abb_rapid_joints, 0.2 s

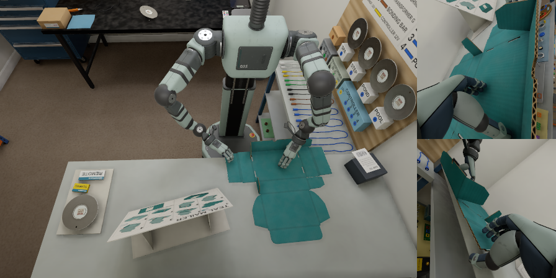R joints 80 36 20 102 -58 13 -107, 429 -101 865, 34 41 -85, 54 65 53, 44, tips 12 11 104, 18 68 105, 4 68 105, -10 68 102. L joints 105 -5 -23 113 -50 34 -45, 436 188 874, 1 -1 -100, -84 54 -1, 81, tips 13 10 103, 18 -89 104, 3 -89 105, -11 -90 102. Torso joints 832. Base. Camera 909 -198 1874, -50 0 -86, 0 100 0
T_ROB_R: MoveAbsJ [79.8,35.7,19.7,102.4,-57.8,12.9,-107.0], vmax, fine, tool0;
T_ROB_R: g_MoveTo 43.8;
T_ROB_R: Set_thumb [12.3,11.3,104.1];
T_ROB_R: Set_index [17.8,67.5,105.5];
T_ROB_R: Set_middle [3.6,67.9,104.9];
T_ROB_R: Set_ring [-10.4,68.2,102.2];
T_ROB_L: MoveAbsJ [105.4,-5.2,-23.1,112.7,-50.0,34.1,-45.4], vmax, fine, tool0;
T_ROB_L: g_MoveTo 80.6;
T_ROB_L: Set_thumb [12.9,10.3,103.0];
T_ROB_L: Set_index [17.9,-89.1,104.2];
T_ROB_L: Set_middle [3.2,-89.2,105.3];
T_ROB_L: Set_ring [-10.5,-90.1,102.1];
Set_torso [832.3];
Set_base [0.0,0.0,0.0];

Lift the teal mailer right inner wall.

T_ROB_R: MoveAbsJ [79.3,34.1,22.8,100.9,-54.6,14.3,-105.3], vmax, fine, tool0;
T_ROB_R: g_MoveTo 44.2;
T_ROB_R: Set_thumb [12.2,11.3,104.1];
T_ROB_R: Set_index [17.7,67.1,105.2];
T_ROB_R: Set_middle [3.6,67.5,105.4];
T_ROB_R: Set_ring [-10.4,68.1,102.2];
T_ROB_L: MoveAbsJ [104.6,-6.3,-22.9,110.4,-47.1,31.2,-41.6], vmax, fine, tool0;
T_ROB_L: g_MoveTo 80.1;
T_ROB_L: Set_thumb [13.1,11.0,102.8];
T_ROB_L: Set_index [17.8,-89.2,104.5];
T_ROB_L: Set_middle [2.1,-91.3,107.2];
Set_torso [831.5];
